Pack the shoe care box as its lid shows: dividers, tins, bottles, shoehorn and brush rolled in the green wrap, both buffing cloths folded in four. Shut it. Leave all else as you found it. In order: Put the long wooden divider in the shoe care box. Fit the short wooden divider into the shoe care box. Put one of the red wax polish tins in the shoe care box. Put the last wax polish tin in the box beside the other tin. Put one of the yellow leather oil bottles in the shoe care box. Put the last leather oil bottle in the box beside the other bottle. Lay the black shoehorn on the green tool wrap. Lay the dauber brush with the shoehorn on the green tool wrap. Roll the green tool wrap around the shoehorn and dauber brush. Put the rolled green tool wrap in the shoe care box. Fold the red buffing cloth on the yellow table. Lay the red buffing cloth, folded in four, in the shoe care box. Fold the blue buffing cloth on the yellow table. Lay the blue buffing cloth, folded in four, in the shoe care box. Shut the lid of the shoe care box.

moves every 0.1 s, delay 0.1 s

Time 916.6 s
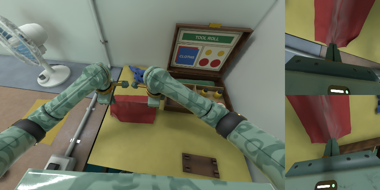C555 R512623322502599515508485599002e573590283 L462622326502599515493515401002e407593276 E503554

R501480504506501499500e507482513 L501480507506501499500e498493506
R501481506505502499500e507481514 L502480508505502500500e500493507
R502481508505502500500 L502482510505502500500
R502481509505501500500 L503482511506501500500
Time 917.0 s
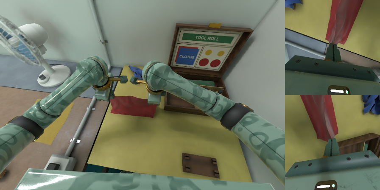C555 R512615324504597523509477597002e575584288 L462614329503597523492523403002e406590278 E503554

R503482510506501499500e505484510 L503482512506501499500
R503482510506502499500e506480511 L503482512506502499500
R502482510506502500500e505483509 L502482512506502500500
R502482509505501500500 L502482512506502500500
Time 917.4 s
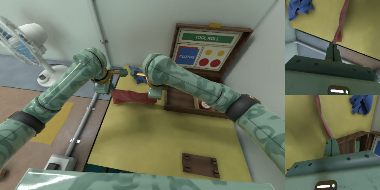C555 R513607328505595531511469594002e577577292 L463606334505595531490531405002e407588281 E503554

R502486507504501500500 L502486509504501500500
R502490505503501500500 L502490506503500500500
R501495503 L501495503
L500498501
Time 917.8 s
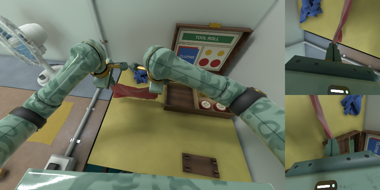C555 R514601331505593536512463592002e578573294 L464600338505593537488537408002e408585284 E503554

hold
hold
hold
hold
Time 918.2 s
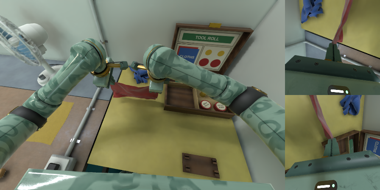C555 R514601332505593537512463592002e578572295 L464600338505593537488537408002e408585284 E503554

hold
hold
hold
hold
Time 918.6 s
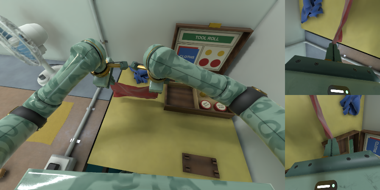C555 R514601332505593537512463592002e578572295 L464600338505593537488537408002e408585284 E503554

R500499499
hold
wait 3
R501503503 L501503503
R501506506 L501506506
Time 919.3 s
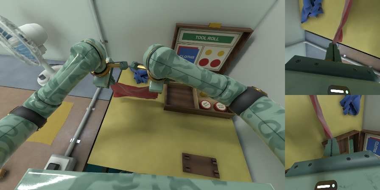C555 R514601332505593537512463592002e578572295 L464600338505593537488537408002e408585284 E503554

R502509509501500500500 L502509509
R502510511 L501510512501501500500
R502511512 L502511512e511510496
R502512511 L502511511e510509496
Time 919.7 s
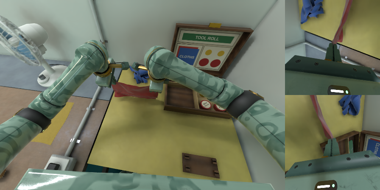C555 R515604336505593537512463592002e577576293 L464604342505593537488537408002e411588283 E503554

R502512508502500500500 L501512508501500500500e507508495
R501512503 L500513504502500500500
R500513498502500500500 L499514498503500500500
R499514494503500500500 L499514494503500499500
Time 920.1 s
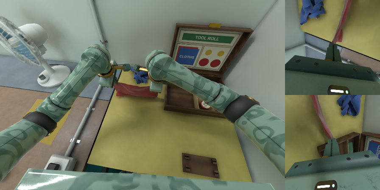C555 R515610339505592538512461591002e576579291 L465609346505592538487538408002e414592281 E503554

R499514491503500500500e501513491 L499513491503500499500
R499513489503500499500 L499512489
R499512489 L498512488502500500500
R498512488502500500500 L498512488502500500500
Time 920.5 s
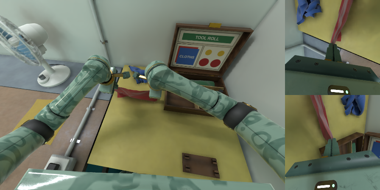C555 R515616336506591542512458590002e577584287 L464615343506591541488542410002e412595276 E503554

R498512487502500500500 L498512487502500500500
R499512487502500500500 L499512487502500499500
R498511488502500499500 L499511487502500499500
R498512487502500499500 L498511487502500500500
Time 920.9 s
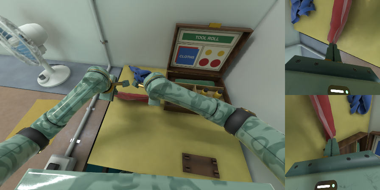C555 R514621331506589544512455589002e578588284 L464620338506590544488544411002e409598270 E503554

R498511487503500500500 L498511486503501500500
R498511486503500500500 L498511486
R498510487 L498510487502500499500
R498511487502500499500 L498510487502500499500
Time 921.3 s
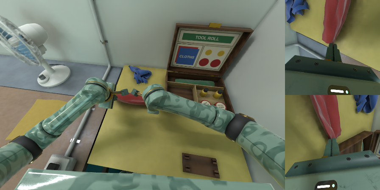C555 R513626326506588548512452587002e579591281 L463625332507588547487547413002e405600263 E503554

R498511487503500499500 L498511486503500500500
R498510486 L498511486503500500500
R498509486502500500500 L498509486503500500500
R498509485503500500500 L497508486502500500500
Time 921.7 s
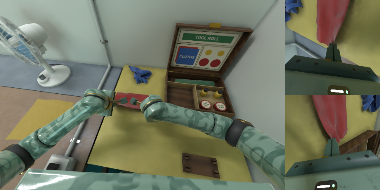C555 R513631320507586550511449585002e579594277 L462630327507586550488551415002e402601257 E503554

R498508485 L498507484502500499500
R498506485502500500500 L498507484502500499500
R499505487502500499500 L498505488502500500500
R499504491 L499503492
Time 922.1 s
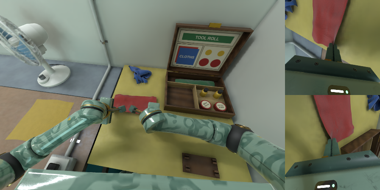C555 R512634314507584553511447584002e579597274 L461633320508585553488553416002e398601250 E503554

L500501495501500500500
hold
L500500500
hold
